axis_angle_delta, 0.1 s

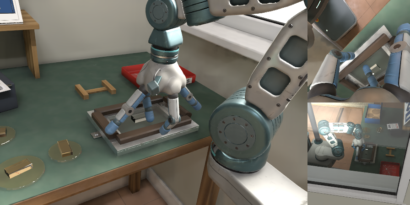R 403 98 845, 0 0 -100, 99 11 0, 40, tips 0 -28 158, 124 0 138, 0 31 159, -124 0 138. Camera -89 386 1203, 77 -43 -47, -45 -89 8

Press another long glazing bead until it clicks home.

position: -1.8 -0.2 0.8; rotation: -0.28 0.94 0.19 0.1; gripper: 3.7; thumb: 0.0 0.0 0.0; index: 0.0 0.0 0.1; middle: 0.0 -0.3 -0.1; ring: 0.0 0.0 0.0
